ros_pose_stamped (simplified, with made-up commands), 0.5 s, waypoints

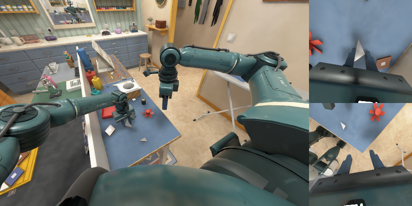R 379 -249 1083, 0 -1 -100, 79 -62 1, 54. L 504 -71 882, -1 0 -100, -12 99 0, 29. Base. Camera 101 -40 1408, 63 -35 -69, -48 -88 0
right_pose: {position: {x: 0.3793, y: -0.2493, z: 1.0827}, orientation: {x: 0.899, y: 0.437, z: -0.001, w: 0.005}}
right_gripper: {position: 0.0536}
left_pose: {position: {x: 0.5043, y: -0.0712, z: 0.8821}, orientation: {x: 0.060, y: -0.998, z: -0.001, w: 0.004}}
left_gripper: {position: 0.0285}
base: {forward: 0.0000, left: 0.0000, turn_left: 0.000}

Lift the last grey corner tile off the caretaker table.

right_pose: {position: {x: 0.3747, y: -0.1485, z: 1.0408}, orientation: {x: 0.896, y: 0.445, z: 0.002, w: 0.003}}
right_gripper: {position: 0.0515}
left_pose: {position: {x: 0.5062, y: -0.0656, z: 0.9297}, orientation: {x: -0.376, y: -0.927, z: 0.002, w: 0.006}}
left_gripper: {position: 0.0217}
base: {forward: 0.0001, left: 0.0001, turn_left: 0.000}
